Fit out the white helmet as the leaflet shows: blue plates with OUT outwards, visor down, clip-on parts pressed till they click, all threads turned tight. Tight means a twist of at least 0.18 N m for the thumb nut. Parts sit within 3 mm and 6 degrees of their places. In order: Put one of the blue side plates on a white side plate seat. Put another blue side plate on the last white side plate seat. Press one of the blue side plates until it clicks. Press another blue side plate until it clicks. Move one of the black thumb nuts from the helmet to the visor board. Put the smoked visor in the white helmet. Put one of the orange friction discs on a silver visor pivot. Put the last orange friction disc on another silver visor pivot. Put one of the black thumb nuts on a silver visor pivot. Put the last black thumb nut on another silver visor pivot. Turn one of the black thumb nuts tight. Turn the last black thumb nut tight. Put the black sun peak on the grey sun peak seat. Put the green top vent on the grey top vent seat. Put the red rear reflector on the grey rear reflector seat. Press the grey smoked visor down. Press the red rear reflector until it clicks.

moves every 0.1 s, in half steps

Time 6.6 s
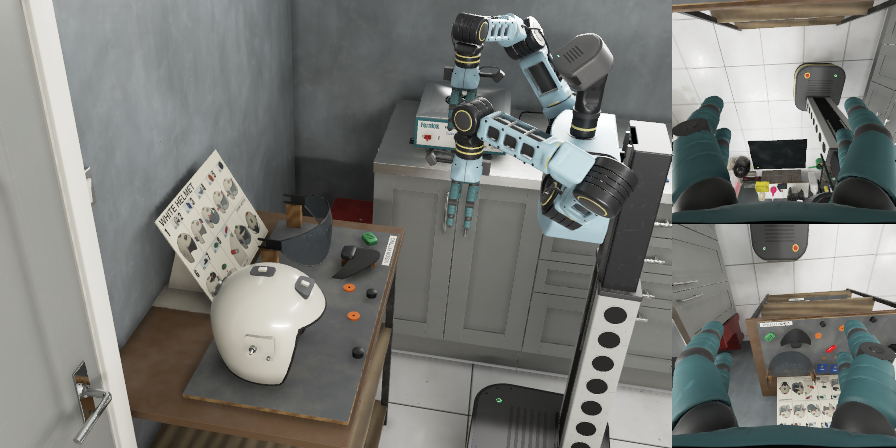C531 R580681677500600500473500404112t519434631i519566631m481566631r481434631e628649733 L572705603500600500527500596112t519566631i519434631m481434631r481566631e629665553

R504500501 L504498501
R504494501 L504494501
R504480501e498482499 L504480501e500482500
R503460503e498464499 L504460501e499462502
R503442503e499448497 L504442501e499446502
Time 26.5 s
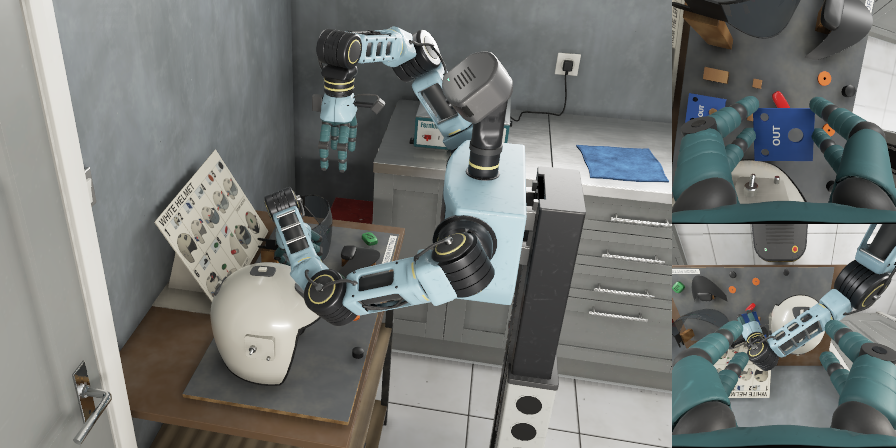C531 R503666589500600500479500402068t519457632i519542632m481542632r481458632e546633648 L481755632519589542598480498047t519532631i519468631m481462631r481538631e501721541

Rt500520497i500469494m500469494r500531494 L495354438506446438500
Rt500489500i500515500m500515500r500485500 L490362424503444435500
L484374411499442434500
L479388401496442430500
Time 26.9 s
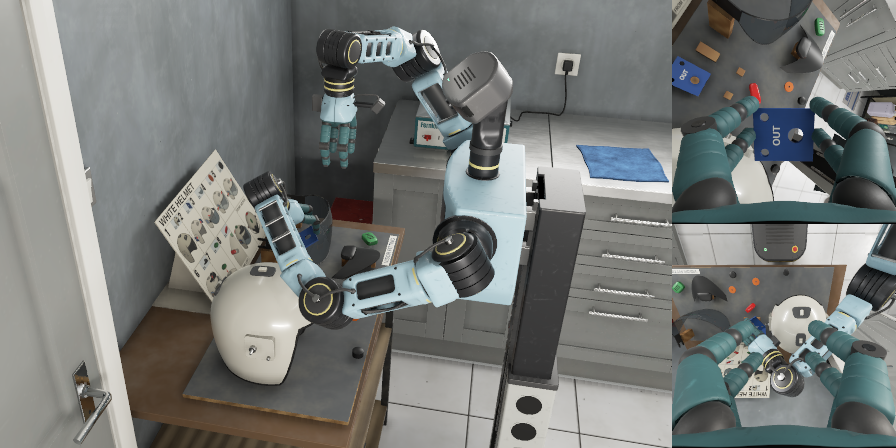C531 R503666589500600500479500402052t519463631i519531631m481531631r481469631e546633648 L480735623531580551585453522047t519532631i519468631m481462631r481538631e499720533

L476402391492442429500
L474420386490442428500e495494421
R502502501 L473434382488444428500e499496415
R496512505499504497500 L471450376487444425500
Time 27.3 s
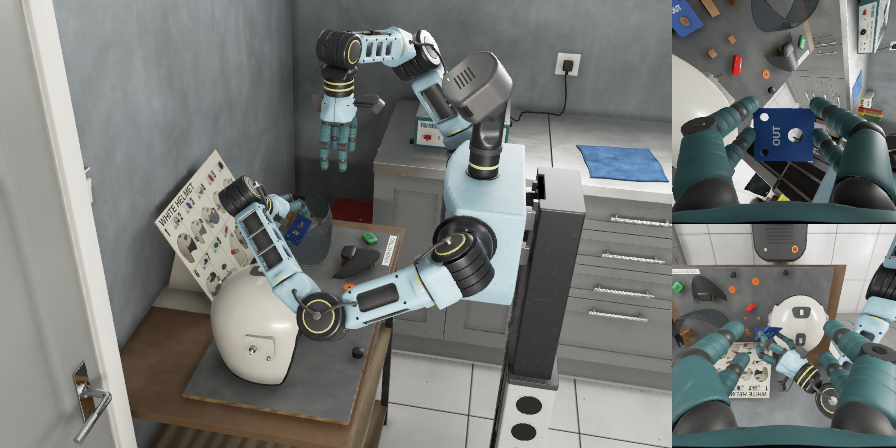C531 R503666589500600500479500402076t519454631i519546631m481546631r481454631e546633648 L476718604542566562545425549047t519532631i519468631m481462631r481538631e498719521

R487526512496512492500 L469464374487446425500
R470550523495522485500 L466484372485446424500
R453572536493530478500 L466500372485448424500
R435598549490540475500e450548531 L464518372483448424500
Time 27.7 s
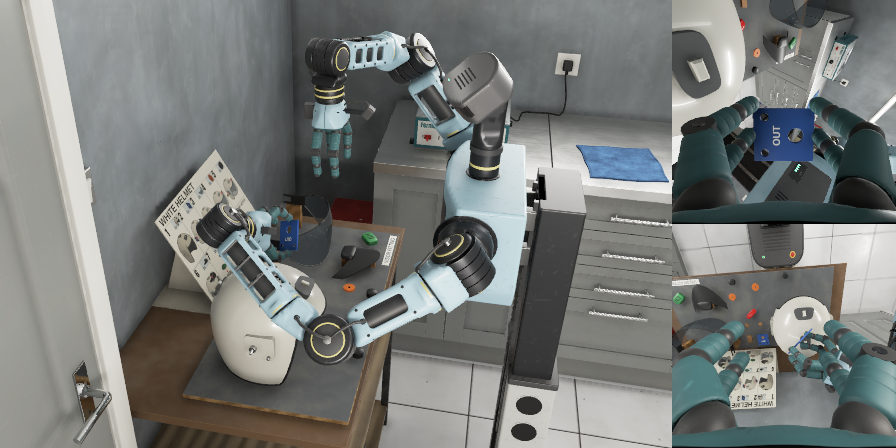C531 R499672591506600497470499405076t519454631i519546631m481546631r481454631e543636650 L471714585546552572496420560047t519532631i519468631m481462631r481538631e501721507

R424616557487548472500e446558536 L464534372483448425500
R419628564484554473500e447564540 L463552374481448425500
R418630568486556476500e442582547 L466568377481448425500
R420634569485556477500 L469586382480446427500
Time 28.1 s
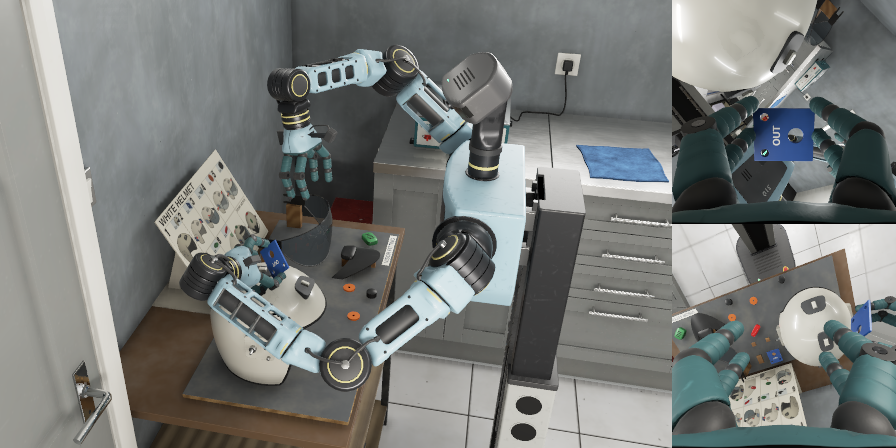C531 R486691600520597486445499416076t519454631i519546631m481546631r481454631e534646656 L464721565544540581449437559047t519532631i519468631m481462631r481538631e508724494

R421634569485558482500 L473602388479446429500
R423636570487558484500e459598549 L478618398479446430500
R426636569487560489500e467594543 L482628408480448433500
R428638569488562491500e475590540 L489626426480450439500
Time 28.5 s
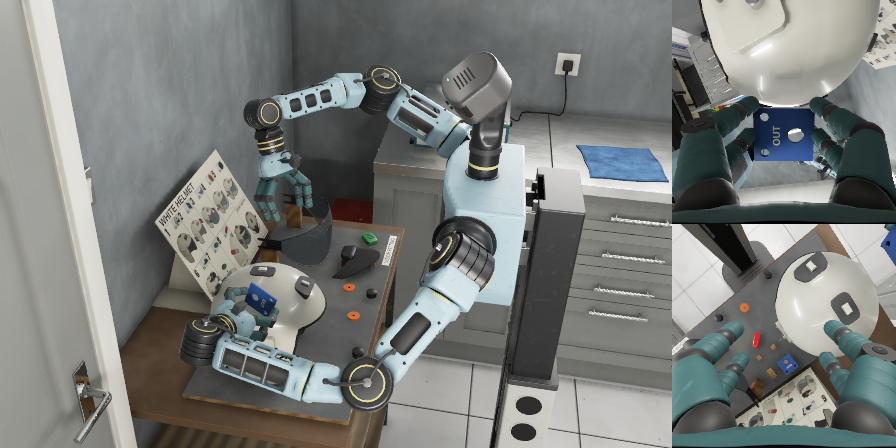C531 R473712610523593472422501438076t519454631i519546631m481546631r481454631e527661664 L460738548533533588415470543047t519532631i519468631m481462631r481538631e517727485

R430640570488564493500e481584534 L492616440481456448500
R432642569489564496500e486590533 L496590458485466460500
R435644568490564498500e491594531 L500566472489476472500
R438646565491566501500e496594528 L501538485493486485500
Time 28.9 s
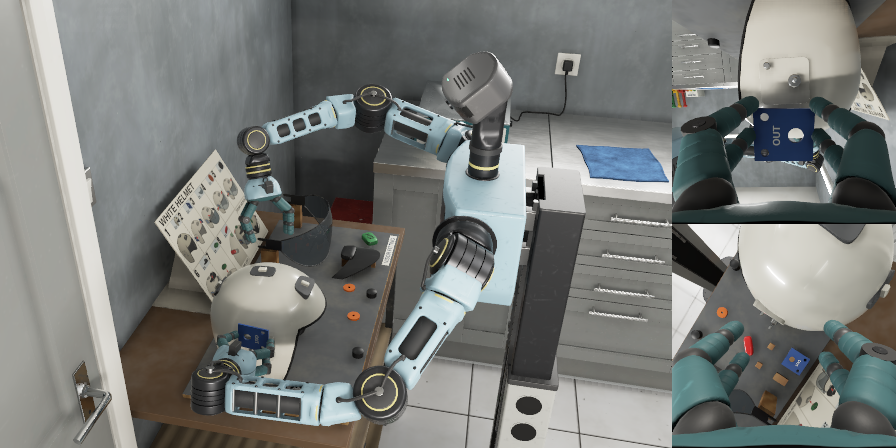C531 R461735620515590459405502468076t519454631i519546631m481546631r481454631e524675670 L458754539522534592403496525047t519532631i519468631m481462631r481538631e523729481

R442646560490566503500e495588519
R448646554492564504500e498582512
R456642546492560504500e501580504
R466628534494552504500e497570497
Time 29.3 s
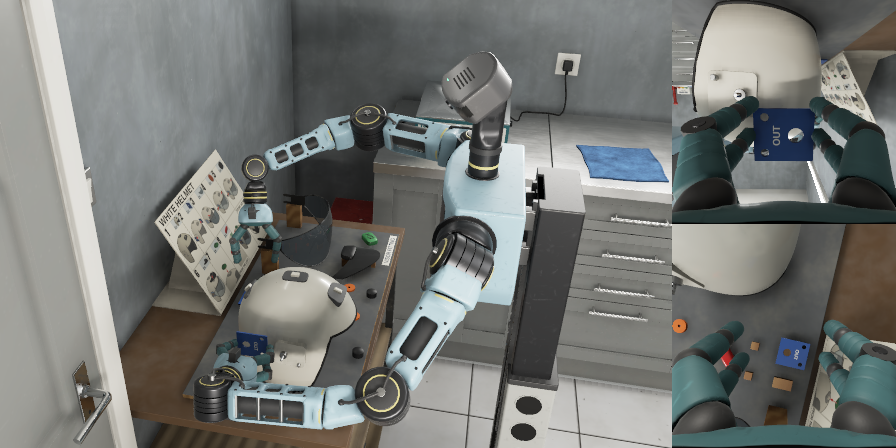C531 R452758628500588452400501502076t519454631i519546631m481546631r481454631e524689672 L458757538520535592402500522047t519532631i519468631m481462631r481538631e523729481

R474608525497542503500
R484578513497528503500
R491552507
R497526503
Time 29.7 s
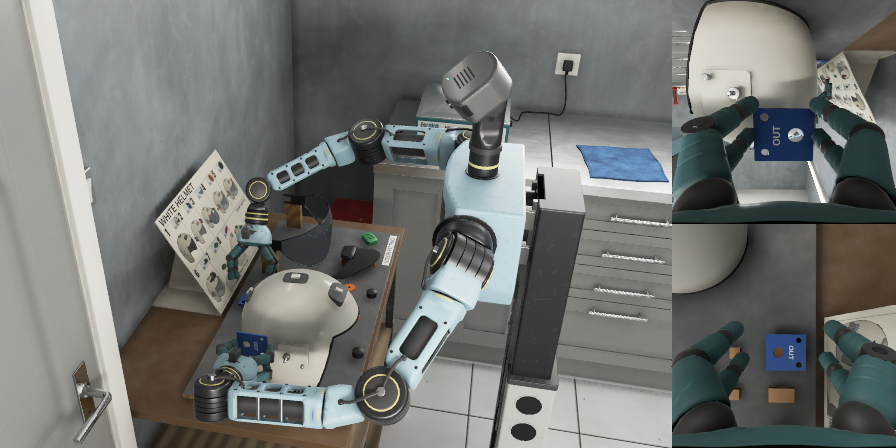C531 R448774631490587451402501521076t519454631i519546631m481546631r481454631e524697671 L458757538520535592402500522047t519532631i519468631m481462631r481538631e523729481

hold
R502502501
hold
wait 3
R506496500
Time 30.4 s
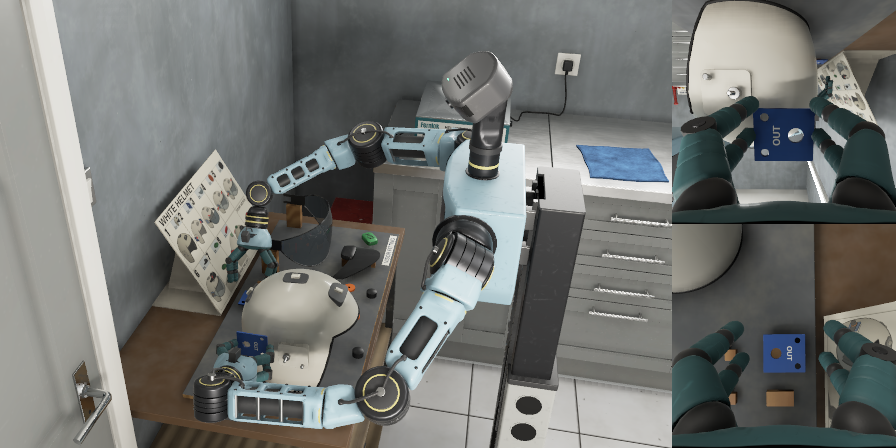C531 R448775632489587451402500521076t519454631i519546631m481546631r481454631e524698671 L458757538520535592402500522047t519532631i519468631m481462631r481538631e523729481

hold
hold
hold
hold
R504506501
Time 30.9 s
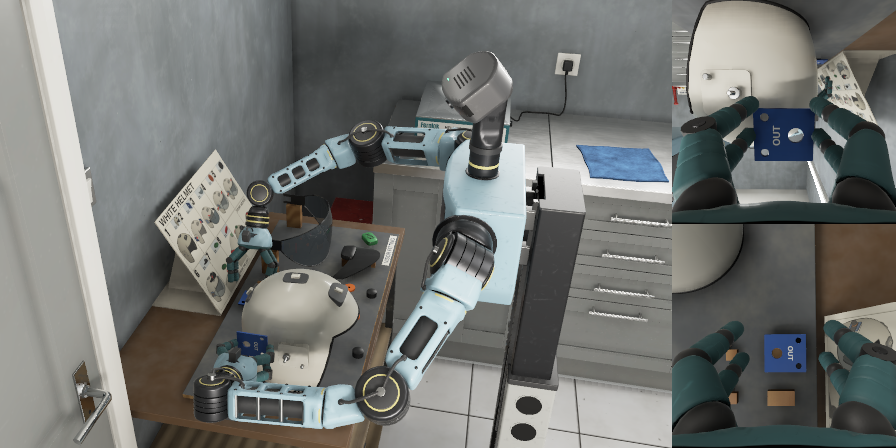C531 R448775631489587451402500521076t519454631i519546631m481546631r481454631e524698671 L458757538520535592402500522047t519532631i519468631m481462631r481538631e523729481

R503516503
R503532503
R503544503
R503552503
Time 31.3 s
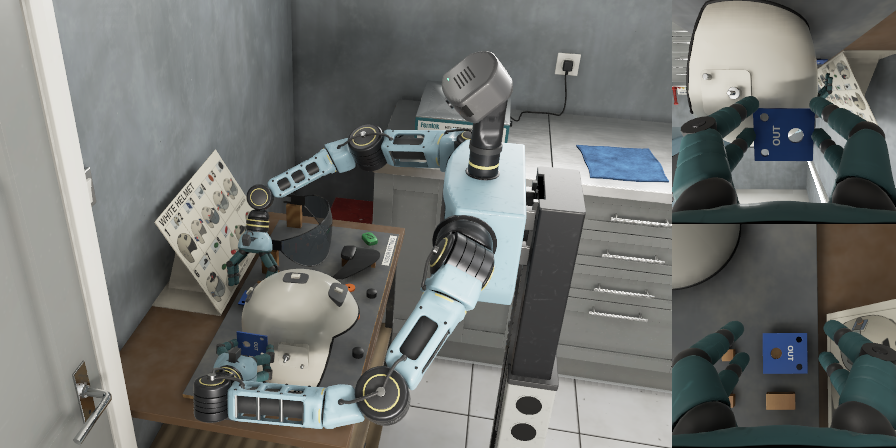C531 R448779632489587451402500521076t519454631i519546631m481546631r481454631e524701670 L458757538520535592402500522047t519532631i519468631m481462631r481538631e523729481

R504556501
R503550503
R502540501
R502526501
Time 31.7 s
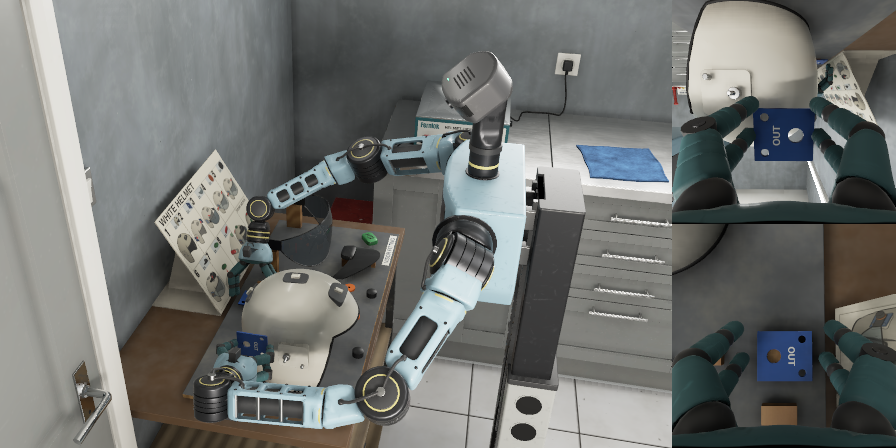C531 R448787632490586451402500521076t519454631i519546631m481546631r481454631e523707665 L458757538520535592402500522047t519532631i519468631m481462631r481538631e523729481

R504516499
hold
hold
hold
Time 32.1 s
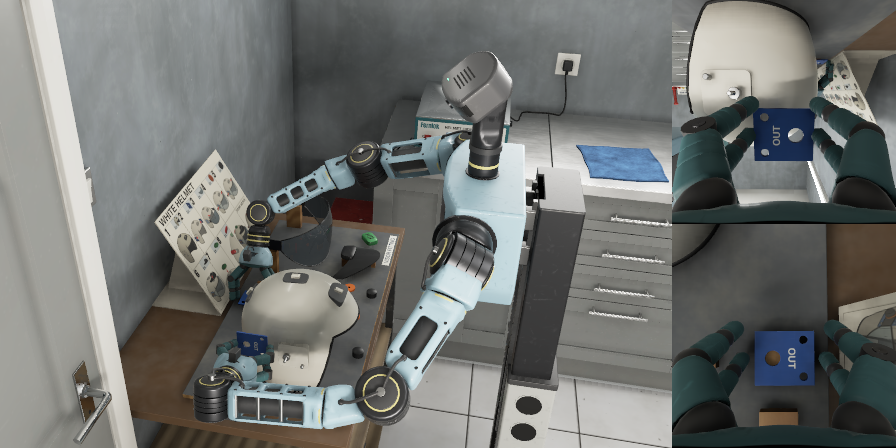C531 R448790632489586451402500521076t519454631i519546631m481546631r481454631e523709664 L458757538520535592402500522047t519532631i519468631m481462631r481538631e523729481

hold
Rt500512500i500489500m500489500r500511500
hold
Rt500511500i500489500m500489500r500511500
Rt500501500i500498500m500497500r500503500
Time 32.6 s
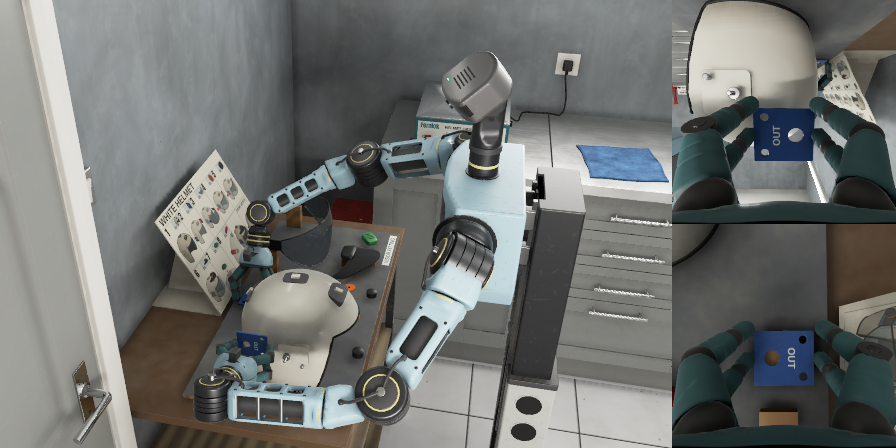C531 R448790632489587451402500521055t519465631i519537631m481539631r481461631e523709664 L458757538520535592402500522047t519532631i519468631m481462631r481538631e523729481

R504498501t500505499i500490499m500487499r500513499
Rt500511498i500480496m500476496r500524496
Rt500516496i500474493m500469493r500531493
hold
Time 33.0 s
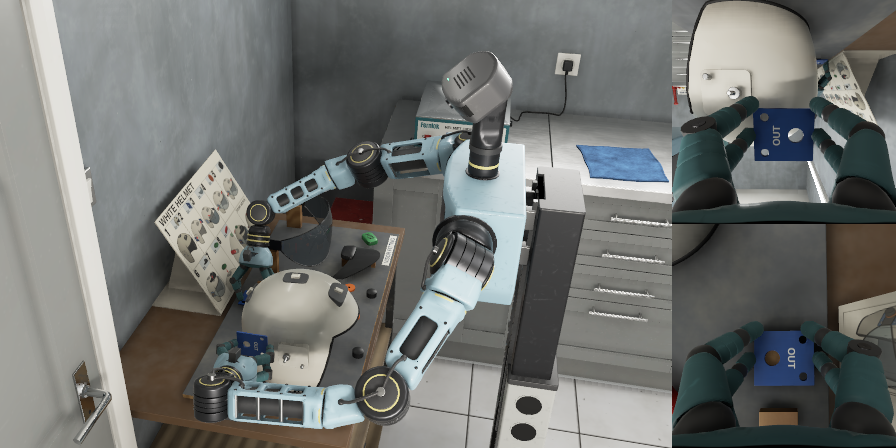C531 R448790632489587451402500521027t519476629i519519628m481538631r481462631e523709664 L458757538520535592402500522047t519532631i519468631m481462631r481538631e523729481

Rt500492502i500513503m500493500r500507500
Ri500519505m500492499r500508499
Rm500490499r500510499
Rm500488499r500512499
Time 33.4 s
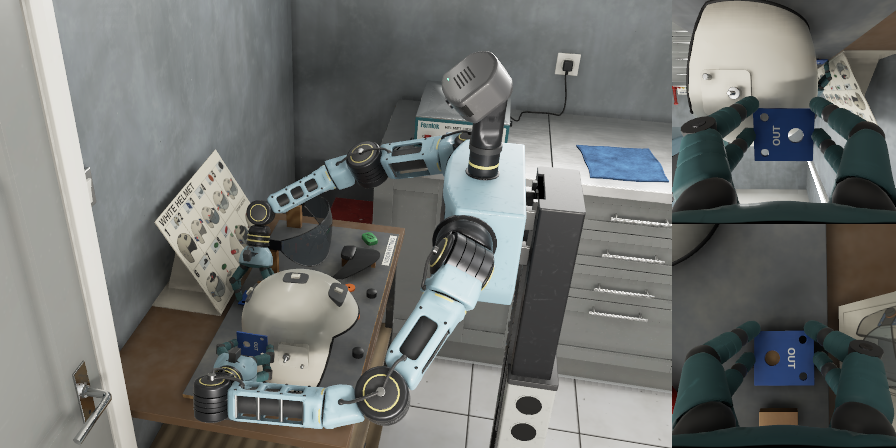C531 R448790632489587451402500521041t519470631i519527631m481539631r481461631e523709664 L458757538520535592402500522047t519532631i519468631m481462631r481538631e523729481

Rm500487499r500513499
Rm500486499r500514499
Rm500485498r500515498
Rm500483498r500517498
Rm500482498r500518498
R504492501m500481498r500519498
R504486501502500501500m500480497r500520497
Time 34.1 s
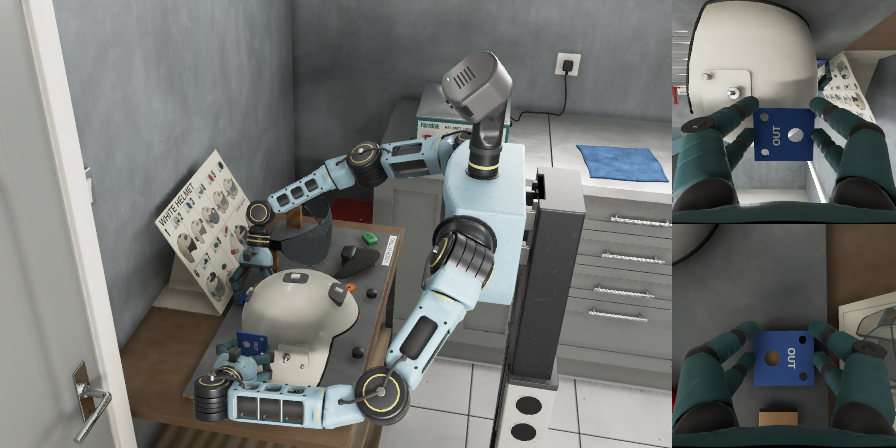C531 R448790632489587451402500521047t519468631i519532631m481538631r481462631e523709664 L458757538520535592402500522047t519532631i519468631m481462631r481538631e523729481

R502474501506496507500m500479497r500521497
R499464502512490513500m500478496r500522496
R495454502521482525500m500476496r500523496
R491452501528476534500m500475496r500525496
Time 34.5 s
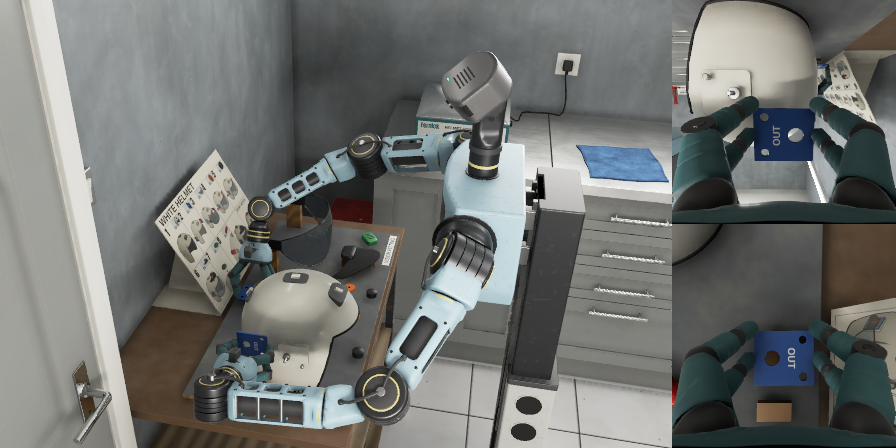C531 R447785632486588455402493517047t519468631i519532631m481538631r481462631e524704668 L458757538520535592402500522047t519532631i519468631m481462631r481538631e523729481

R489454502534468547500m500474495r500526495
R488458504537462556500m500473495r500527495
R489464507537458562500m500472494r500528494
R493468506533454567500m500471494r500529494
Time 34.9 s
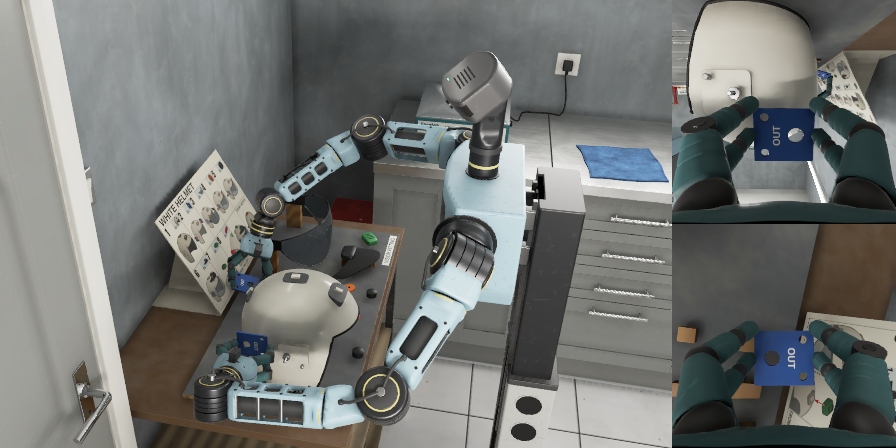C531 R444779633468589469407465495047t519468631i519532631m481538631r481462631e526694675 L458757538521535592402500522047t519532631i519468631m481462631r481538631e523729481

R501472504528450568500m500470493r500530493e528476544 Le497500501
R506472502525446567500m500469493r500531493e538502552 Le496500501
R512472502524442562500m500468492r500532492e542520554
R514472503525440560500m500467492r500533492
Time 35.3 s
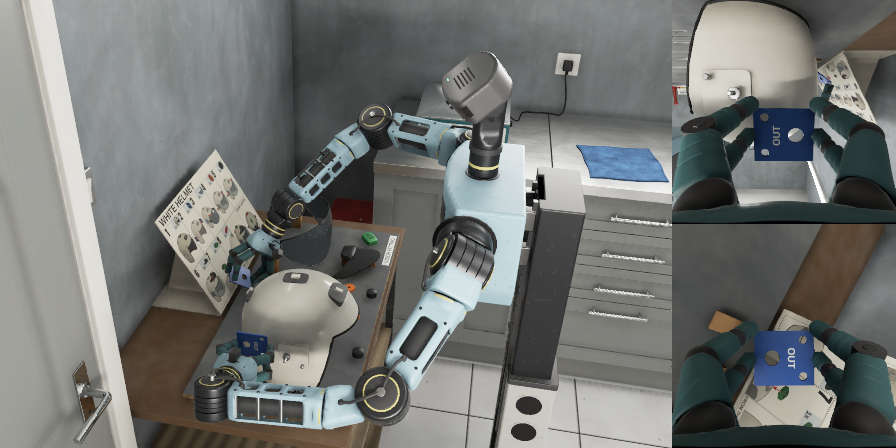C531 R443774634446578469431437464047t519468631i519532631m481538631r481462631e531691683 L458757538520535592402500522047t519532631i519468631m481462631r481538631e523729481

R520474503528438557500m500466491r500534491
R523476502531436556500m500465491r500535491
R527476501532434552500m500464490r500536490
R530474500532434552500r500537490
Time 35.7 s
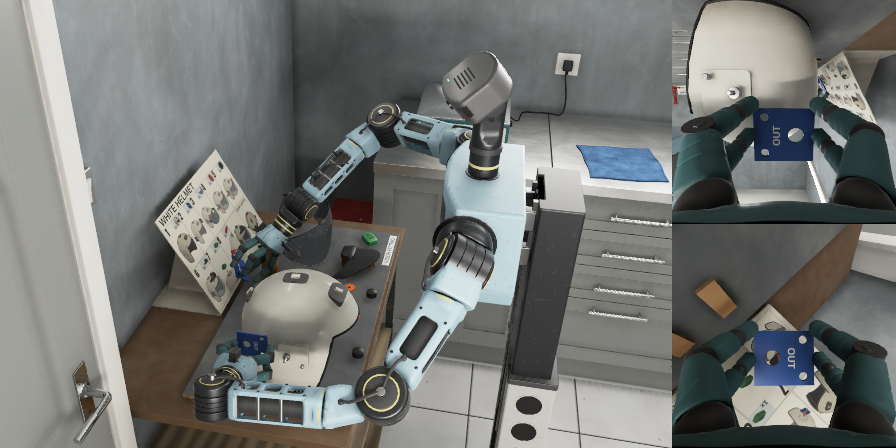C531 R446770634436565459470430436047t519468631i519532631m481538631r481462631e537692689 L458757539520535592402500522047t519532631i519468631m481462631r481538631e523729481

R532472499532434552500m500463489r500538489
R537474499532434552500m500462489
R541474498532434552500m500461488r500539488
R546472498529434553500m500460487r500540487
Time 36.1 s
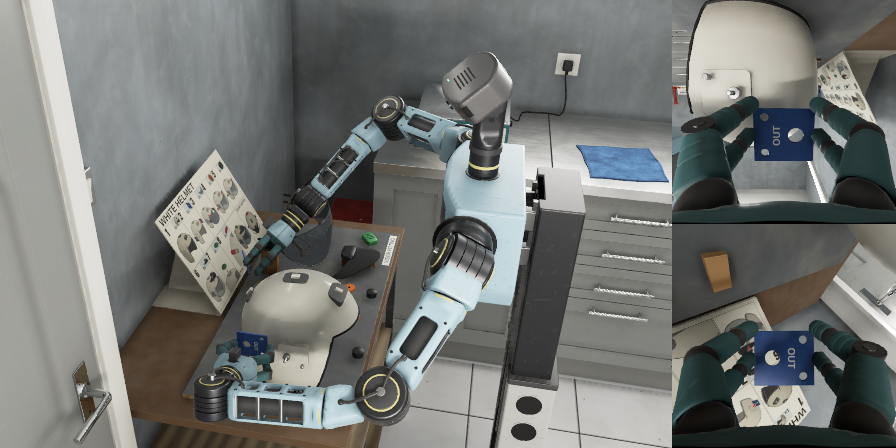C531 R450766634435556448510438422047t519468631i519532631m481538631r481462631e540689692 L458757538520535592402500522047t519532631i519468631m481462631r481538631e523729481

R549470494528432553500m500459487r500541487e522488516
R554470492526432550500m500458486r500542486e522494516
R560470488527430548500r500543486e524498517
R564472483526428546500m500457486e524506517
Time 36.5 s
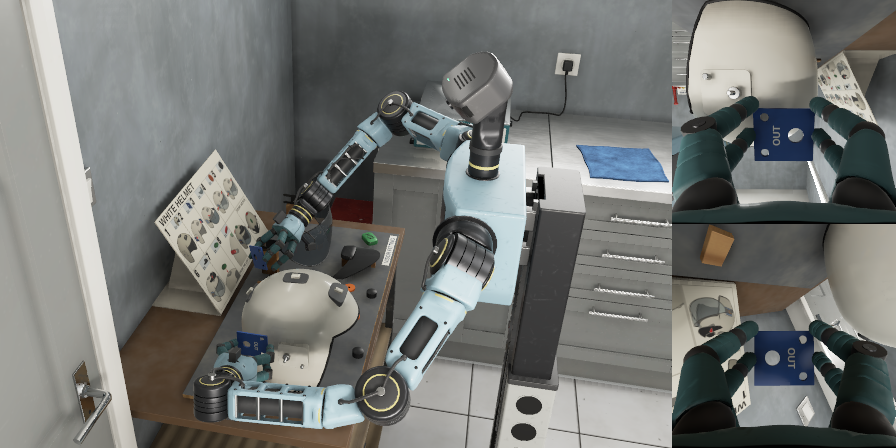C531 R459760632444546431558463428047t519468631i519532631m481538631r481462631e545687695 L458757539520535592402500522047t519532631i519468631m481462631r481538631e523729481

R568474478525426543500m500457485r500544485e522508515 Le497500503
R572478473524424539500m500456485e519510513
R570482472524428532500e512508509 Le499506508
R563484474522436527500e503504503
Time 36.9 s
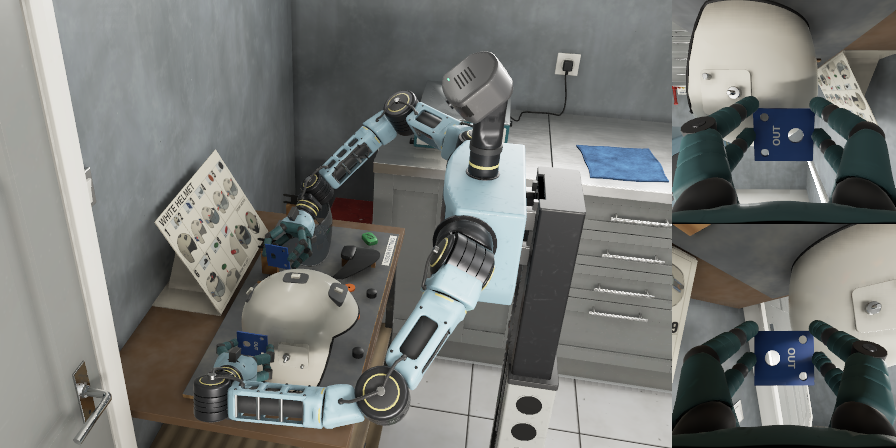C531 R470757628464546419588488455047t519468631i519532631m481538631r481462631e548688698 L458756539520535592402500522047t519532631i519468631m481462631r481538631e523729481

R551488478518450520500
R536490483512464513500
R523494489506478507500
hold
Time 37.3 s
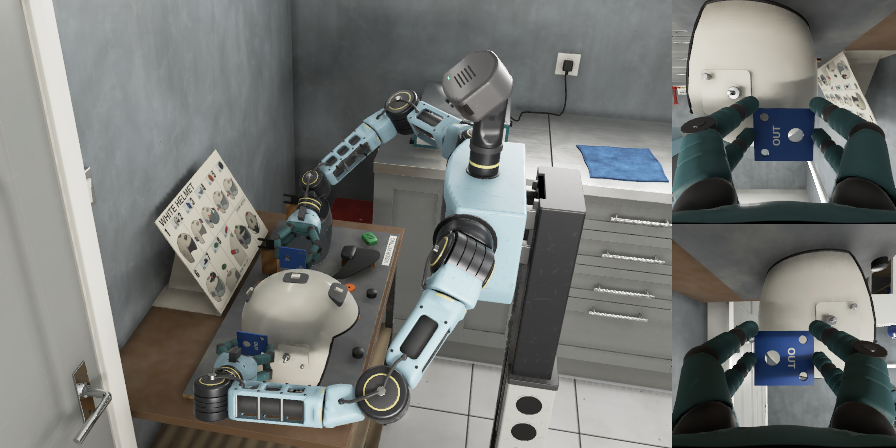C531 R477755625479550416597500476047t519468631i519532631m481538631r481462631e548687698 L458757539521535592402500522047t519532631i519468631m481462631r481538631e523729482

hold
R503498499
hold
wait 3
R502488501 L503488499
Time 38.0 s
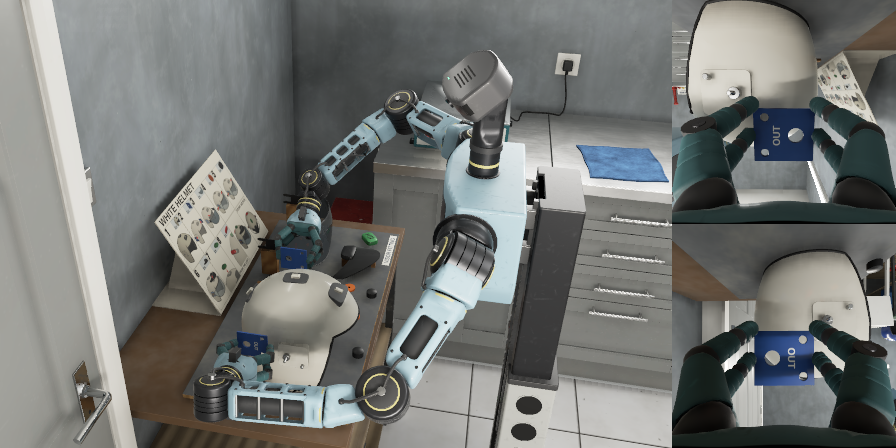C531 R477755625481550416598500478047t519468631i519532631m481538631r481462631e548687698 L458757539520535592402500522047t519532631i519468631m481462631r481538631e523729482

R502472501e498474499 L503472499e498478499
R504452501e498456499 L503452499e498460499
R504442499e498444499 L504442501e497446501
R504446499e496444499 L504446501e499444504
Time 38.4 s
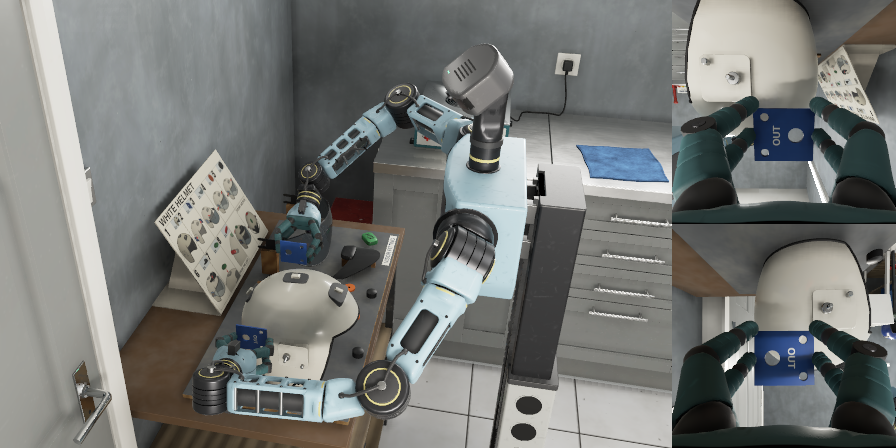C531 R477749625481550416598500478047t519468631i519532631m481538631r481462631e548682698 L458751538520535592402500522047t519532631i519468631m481462631r481538631e523724481

R502460501e494458498 L504460501e499458504
R502480501
R502492501
hold
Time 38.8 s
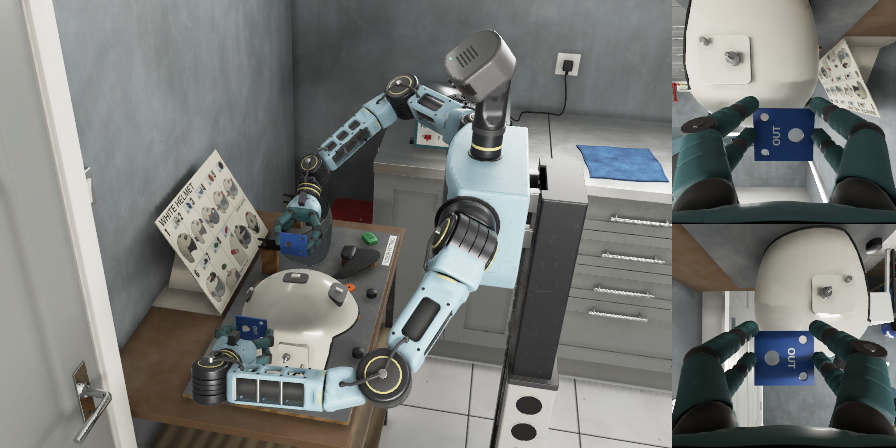C531 R478745625481550416598500478047t519468631i519532631m481538631r481462631e548677698 L458746538520535592402500522047t519532631i519468631m481462631r481538631e523719481

hold
hold
hold
R512504496499500502500 L514502497
R526510493 L527510491502500501500
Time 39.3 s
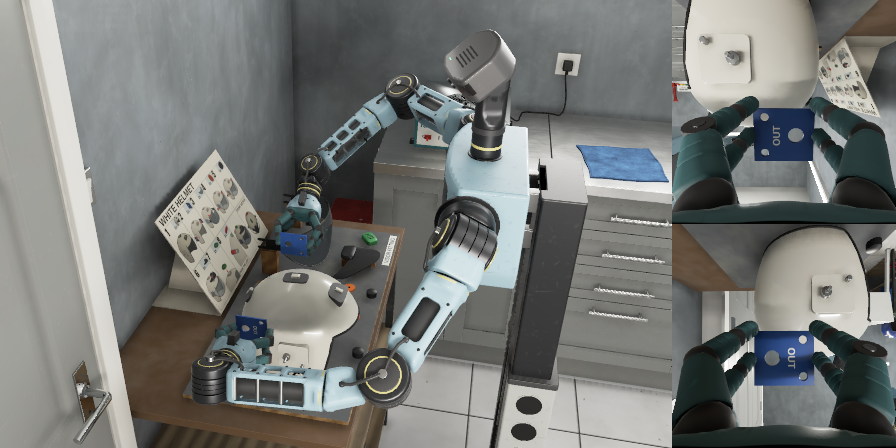C531 R478745625481550416598500478047t519468631i519532631m481538631r481462631e548677698 L458746538520535592402500522047t519532631i519468631m481462631r481538631e524719481

R548524486e522518515 L549520484
R567532480e534524519 L567530475
R580542474 L579538471
R580544474 L581544472
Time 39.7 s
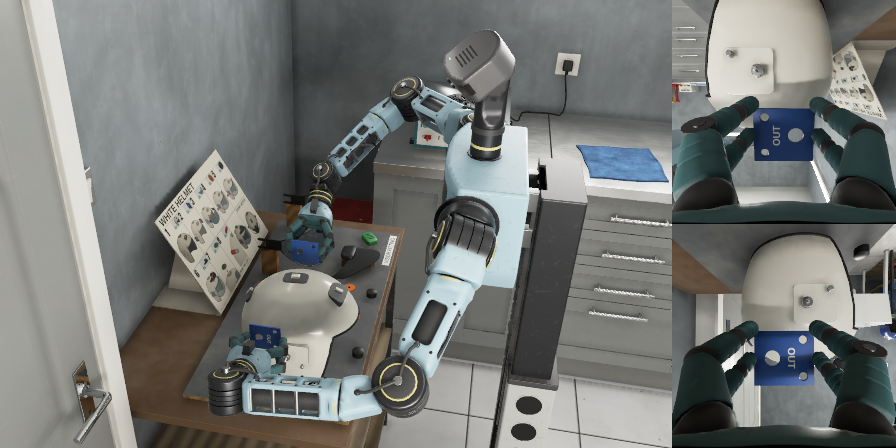C531 R486749622480550416597501478047t519468631i519532631m481538631r481462631e553680700 L467750535520534592402499522047t519532631i519468631m481462631r481538631e531719476

R568538478 L570540479
R550530484 L550532484
R529518489 L531518492
hold
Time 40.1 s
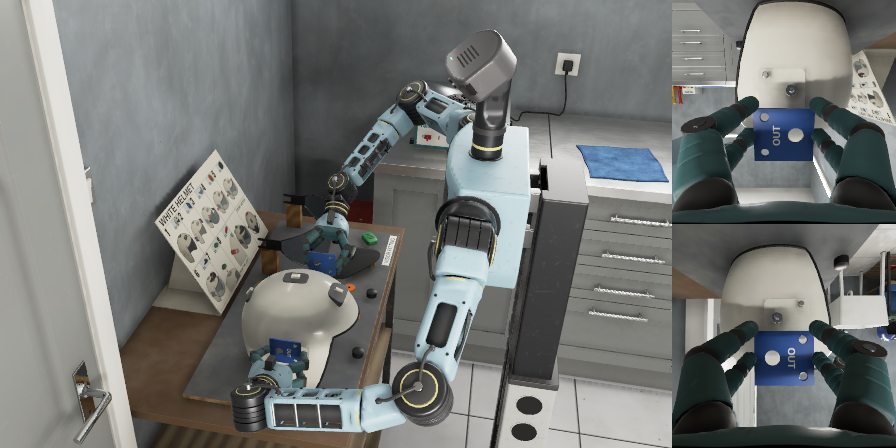C531 R495755619480550416597501478047t519468631i519532631m481538631r481462631e556683702 L476756532520534592402499522047t519532631i519468631m481462631r481538631e539719472

R507502498
L504500501
hold
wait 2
R502504501 L502504501
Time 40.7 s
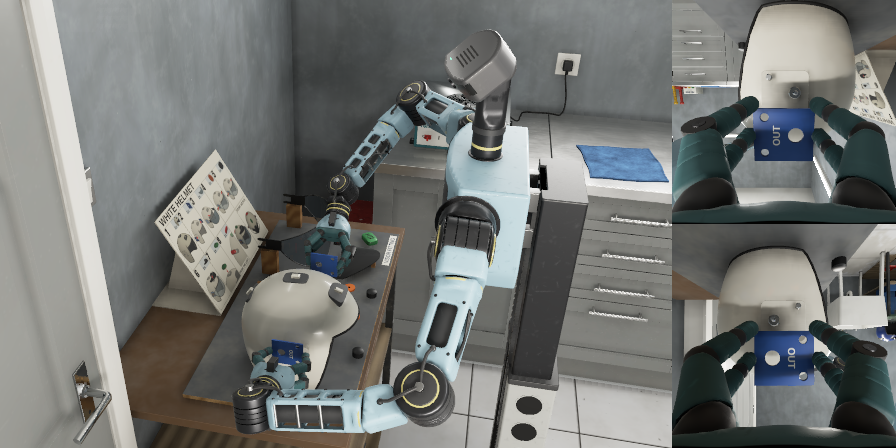C531 R496755619481550416598501478047t519468631i519532631m481538631r481462631e557683702 L477757532520534592402499522047t519532631i519468631m481462631r481538631e539719472

R501510498502500501500 L503510503498500499500
R501520496 L502520505
R500528494 L504528508
R498538493503500499500 L504536508
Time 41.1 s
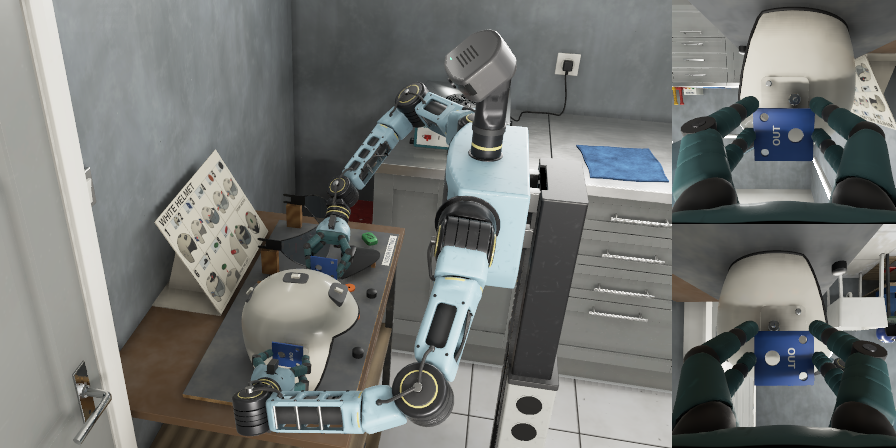C531 R496758618481551416598501478047t519468631i519532631m481538631r481462631e556684702 L477759533521535592402500522047t519532631i519468631m481462631r481538631e539720473

R497544490 L503542510
R499544491 L504542512498500499500
R499538491503502499500 L502536511
R501526492 L505526510
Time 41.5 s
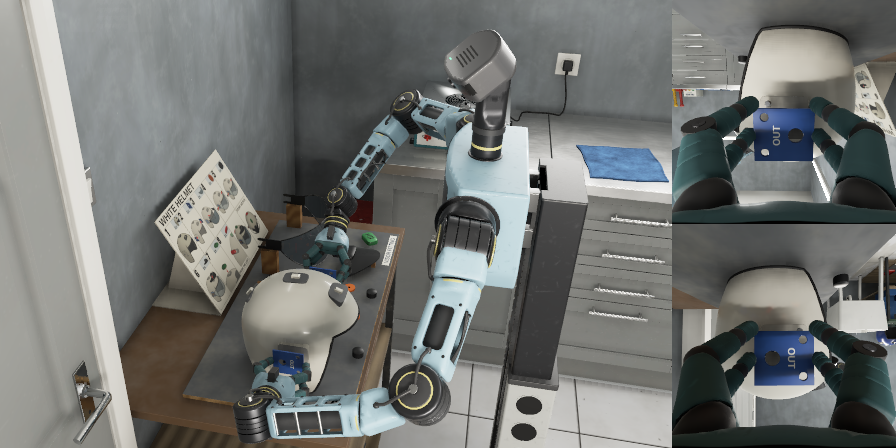C531 R495765617481552416598500478047t519468631i519532631m481538631r481462631e553688700 L477766534521535591402500522047t519532631i519468631m481462631r481538631e538722475

R500516494 L504518506497500501500
hold
hold
hold
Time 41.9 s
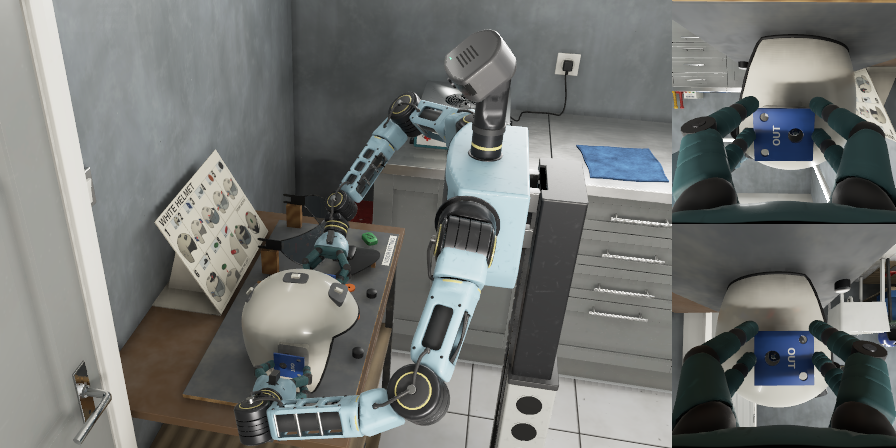C531 R495767616481552417597500477047t519468631i519532631m481538631r481462631e552690699 L477768535521536591402500522047t519532631i519468631m481462631r481538631e538723476

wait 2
L503498503
R503500499 L503498503502500501500
R503500497497498501500 L503498503
R501500496 L502498505
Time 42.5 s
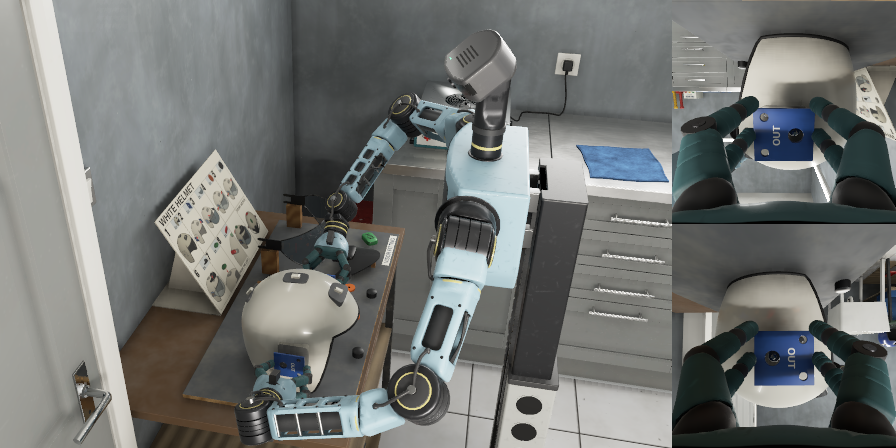C531 R495767615481552417597500477047t519468631i519532631m481538631r481462631e552690699 L477768536521535591402500522047t519532631i519468631m481462631r481538631e538723476

R502500494 L502498507503500499500
R501500492 L503498510
R501498492 L505498510
R500498489 L505498510
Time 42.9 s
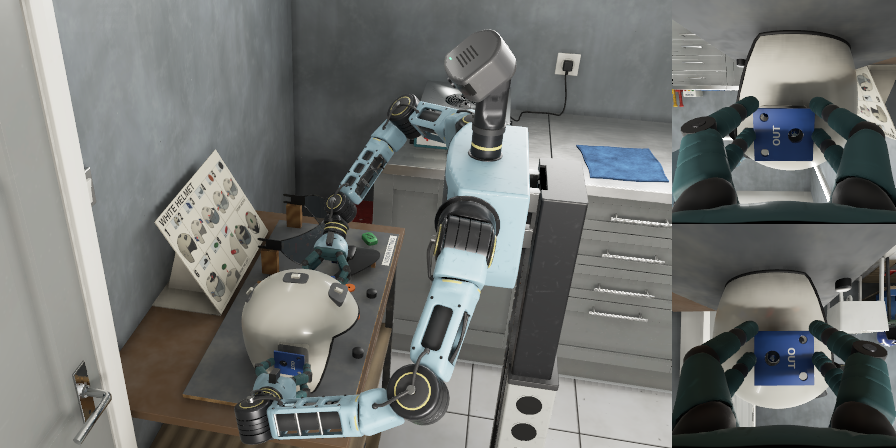C531 R495767614481551416598500478047t519468631i519532631m481538631r481462631e551691698 L477768537521534592402500522047t519532631i519468631m481462631r481538631e538724477

R500498489 L507498511
R500498487 L506498513
R500500489 L506498513
R500498489 L506500513
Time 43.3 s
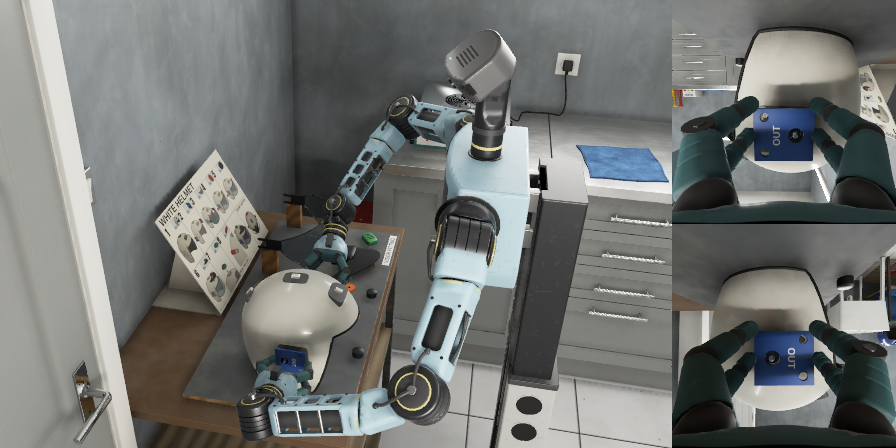C531 R494767612481551416598500478047t519468631i519532631m481538631r481462631e550691698 L478768539521534592403500522047t519532631i519468631m481462631r481538631e538724477

R500500489 L506500513
R500498489 L506500513
R499498491 L505498510
R500498494 L505498510
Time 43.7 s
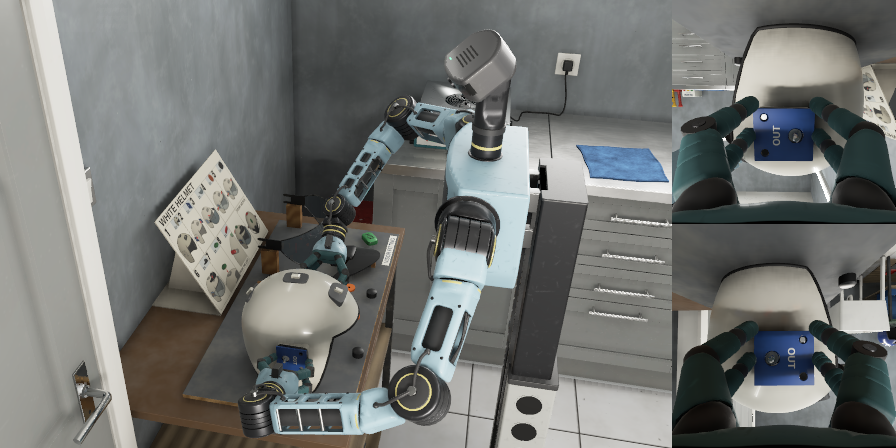C531 R494767611481551416598500478047t519468631i519532631m481538631r481462631e549691697 L478768541521534592402500522047t519532631i519468631m481462631r481538631e538724477

R500500494
hold
L503498503
hold
hold
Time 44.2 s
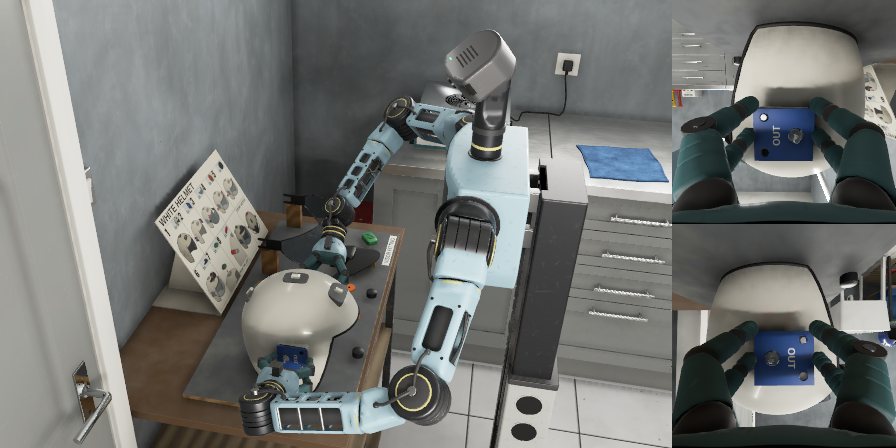C531 R494767610481551416598500478047t519468631i519532631m481538631r481462631e549691697 L478768541521534592402500522047t519532631i519468631m481462631r481538631e538725477

hold
Rt500492500i500508500m500462489r500538489 Lt500508500i500492500m500538489r500462489
R502498501t500486500i500514500m500468493r500532493 Lt500514500i500486500m500532493r500468493
Ri500513500m500469493r500531493 Lm500531493r500469493
Rm500470494r500529494 Lm500530494r500471494
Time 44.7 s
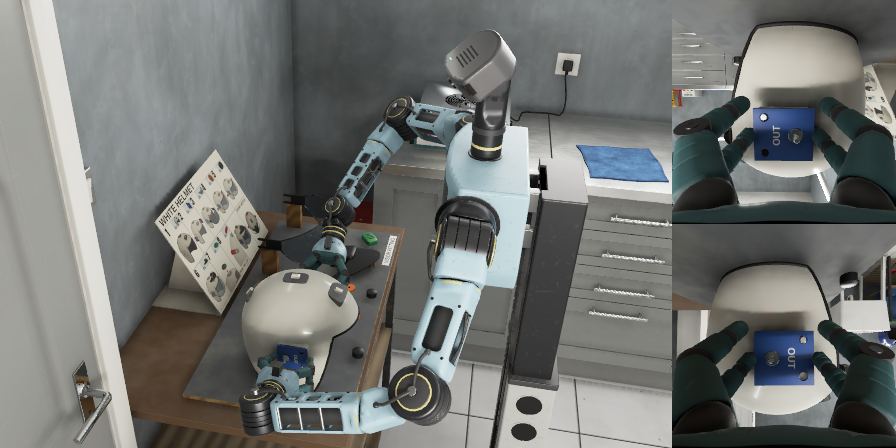C531 R494767610481551416598500478070t519456631i519542631m481538631r481462631e549691697 L478768542521534592402500522070t519544631i519458631m481462631r481538631e538725477

Rm500472494r500528494 Lm500528495r500472495
Rm500473495r500527495 Lm500527495r500473495
Rm500475496r500525496 Lm500526496r500475496
Rm500476496r500524496 Lm500524496r500476496
Rm500477496r500522496 Lm500523496r500478496
Rm500479497r500521497 Lm500522497r500479497
Rm500480497r500520497 Lm500520497r500481497
Rm500482498r500518498 Lm500519497r500482498
Rm500483498r500517498 Lm500517498r500484498
Rm500485498r500515498 Lm500516498r500485498
Rm500486498r500514498 Lm500514498r500487499
Rm500487499r500512499 Lm500513498r500488499
Rm500489499r500511499 Lm500512499r500489499
Rm500490499r500510499 Lm500510499r500491499
Rm500491499r500508499 Lm500509499r500492499
Rm500493499r500507499 Lm500508499r500493499
Rm500494500r500506500 Lm500506500r500495500
Rm500496500r500505500 Lm500505500r500496500
Rm500497500r500503500 Lm500504500r500497500
Rm500498500r500502500 Lm500503500r500498500
Rm500499500r500501500 Lm500501500r500499500
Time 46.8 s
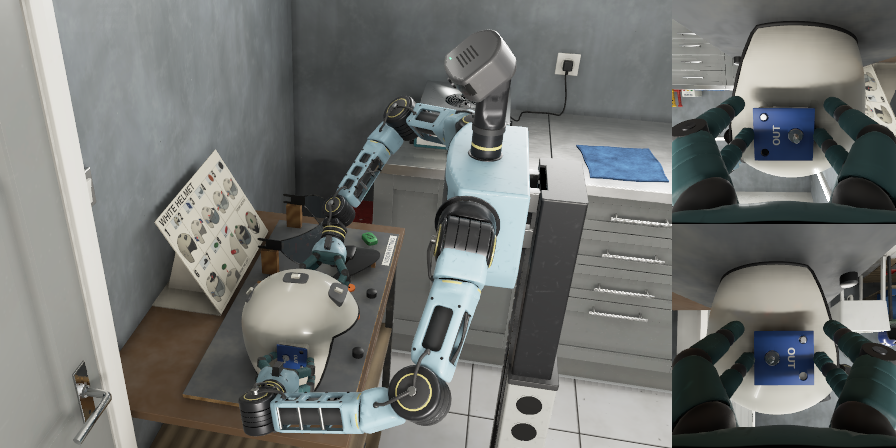C531 R494767610481551416598500478075t519454631i519546631m481540631r481460631e549691697 L478768542521534592402500522075t519546631i519455631m481460631r481540631e538725477

Rm500500499r500500499 Lm500500499r500501500
Rm500501500r500499500 Lm500499500r500502500
Rm500502500r500498500 Lm500498500r500503500
Rm500503500r500497500 Lm500498500r500504500
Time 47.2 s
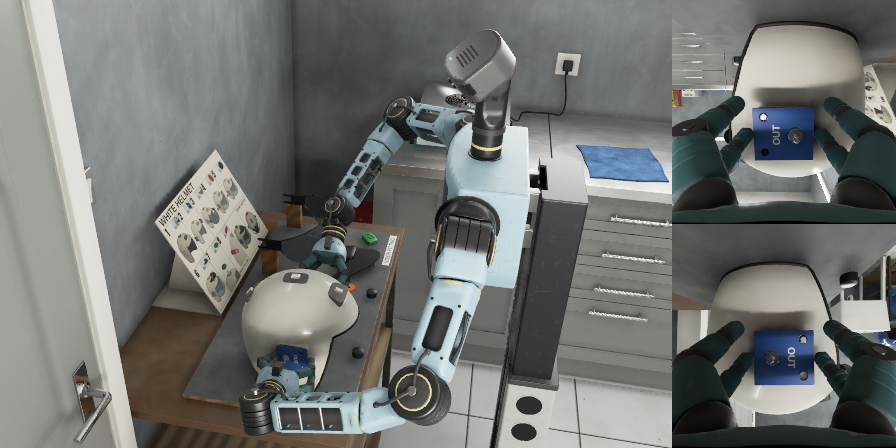C531 R494767610481551416598500478075t519454631i519546631m481541631r481459631e549691697 L478768542521534592402500522075t519546631i519455631m481459631r481542631e538725477

Rm500504500r500496500 Lm500496500r500504500
Rm500504500r500496500 L503500499m500496500r500504500
R503500503 L501500496
R504498508m500502500 L501500492m500498500
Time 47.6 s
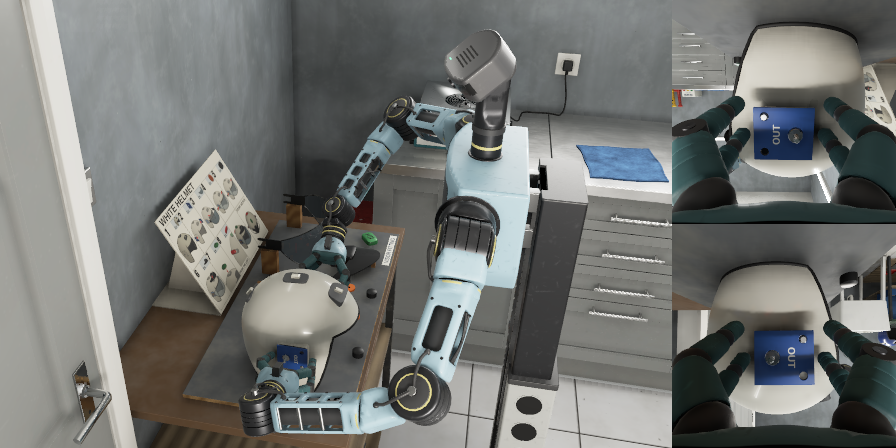C531 R494767610481551416598500478075t519454631i519546631m481545631r481455631e549691697 L478768541521534592402500522075t519546631i519455631m481455631r481546632e538725477

R506498513 L500498487
R508496518 L501496481
R514494520 L504492478
R517490519498500499500 L508488479
